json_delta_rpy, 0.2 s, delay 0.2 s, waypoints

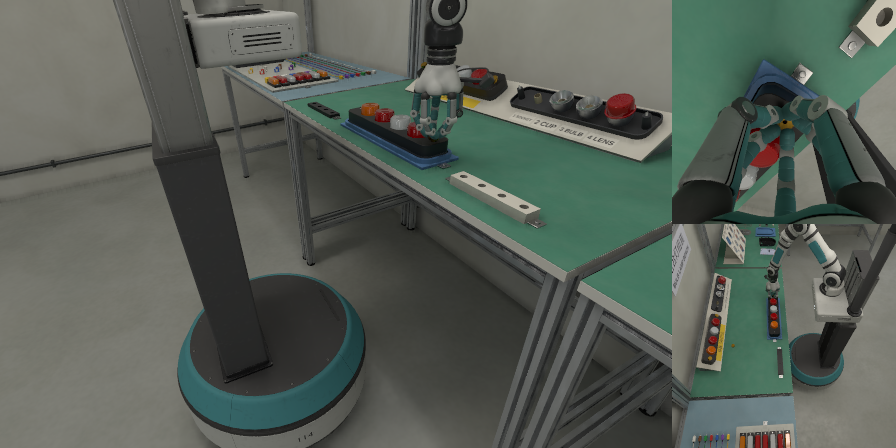R 440 -188 872, 0 0 -100, -95 30 0, 16, tips 0 -13 144, 13 -9 144, 17 4 144, -7 16 145, -15 1 144. Base. Camera -92 -882 1167, 31 79 -53, 92 -39 -6

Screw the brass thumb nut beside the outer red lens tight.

{"arm": {"position": {"x": -1.1, "y": -0.6, "z": 1.6}, "rotation": {"roll": -0.3, "pitch": 0.6, "yaw": 3.9}, "grip": 0.11, "thumb": {"thumb_x": 0.0, "thumb_y": -1.2, "thumb_z": 0.2}, "index": {"index_x": 0.6, "index_y": -0.1, "index_z": -0.7}, "middle": {"middle_x": 0.4, "middle_y": -0.8, "middle_z": -0.6}, "ring": {"ring_x": 0.0, "ring_y": 0.5, "ring_z": -0.1}, "little": {"little_x": -0.8, "little_y": -0.4, "little_z": 0.1}}, "base": {"forward": -0.4, "left": 0.0, "turn_left": 0.0}}
